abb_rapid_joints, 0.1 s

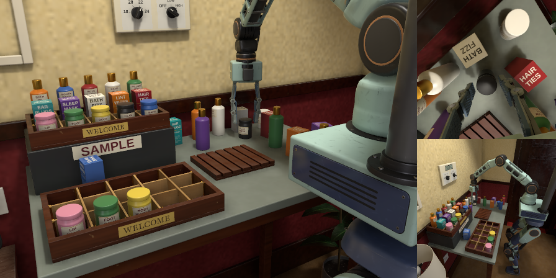R joints 7 52 -6 77 6 51 12, 619 -107 872, 0 0 -100, -43 -90 0, 57. Torso joints 377. Base. Camera -311 536 1192, 83 -45 -33, -48 -88 -2
MoveAbsJ [6.6,52.4,-5.9,76.6,5.7,51.4,11.6], vmax, fine, tool0;
g_MoveTo 57.0;
Set_torso [376.9];
Set_base [0.0,0.0,0.0];

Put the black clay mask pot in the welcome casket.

g_MoveTo 40.9;
Set_base [-0.1,-0.1,0.0];
